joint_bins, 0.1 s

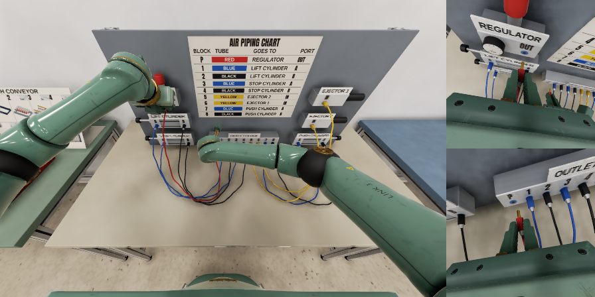R joints 72 2 -92 72 50 -86 -71, 596 37 890, 68 -1 -74, -1 -100 0, 12. L joints 76 39 -58 107 78 -109 -90, 599 201 1104, 67 2 -74, 1 -100 -1, 12. Torso joints 350. Base. Head 0 47. Camera 142 1 1386, 68 0 -73, 0 -100 0

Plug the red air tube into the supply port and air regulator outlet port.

128 126 128 124 127 131 126 1 128 127 128 126 127 129 127 1 128 128 128 128 128 128
